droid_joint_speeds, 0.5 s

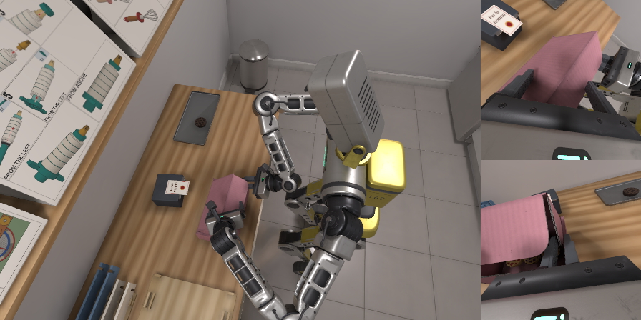R joints 99 -12 -120 117 -145 106 135, 390 56 913, 91 0 -41, 0 -100 2, 14. L joints 40 67 -32 118 -77 69 -24, 411 189 966, 20 -68 -71, -90 -41 13, 101. Torso joints 365. Base. Camera 249 498 1917, 14 -47 -87, -97 -22 -4

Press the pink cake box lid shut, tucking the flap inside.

[0.13, -0.11, 0.08, 0.22, 0.23, 0.18, 0.21, 0.87, 0.00, 0.00, 0.00, 0.00, 0.00, 0.00, 0.00, 0.08, 0.000, 0.000, 0.000, 0.000]
